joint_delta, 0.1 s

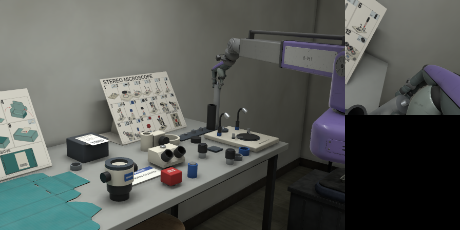R joints 40 90 298 8 -53 -12, 754 -540 213, 0 0 -100, 87 -50 0, 24, tips 15 25 122, 24 64 123, 7 65 122, -8 30 75, -17 31 66. Torso joints 700. Base. Camera -48 1162 530, 51 -82 -24, -85 -53 3

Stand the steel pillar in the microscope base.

R500507500500493501485t502521493i498487497m500490496r500499496l501499496
